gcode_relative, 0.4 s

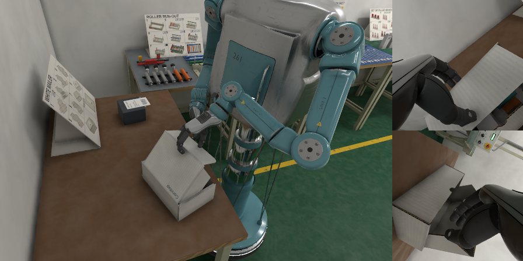R 318 -89 123, 94 0 -35, 0 100 0, 16, tips 15 30 124, 21 61 125, 4 61 124. L 365 24 192, 17 -3 -99, -98 14 -17, 60, tips 15 -9 124, 21 -85 126, 4 -84 125. Base. Camera 789 501 766, -53 -58 -62, -77 64 7

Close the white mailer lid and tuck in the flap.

T1 G91 G1 X-14.2 Y-82.2 Z8.9 A6.7 B-0.1 C-3.7 S25.6
T1 M100 (thumb) -0.7 -3.9 0.2
T1 M100 (index) 0.0 5.9 0.2
T1 M100 (middle) 0.0 6.5 0.8
T2 G91 G1 X1.1 Y0.3 Z-6.7 A-0.1 B-1.0 C0.0 S59.9
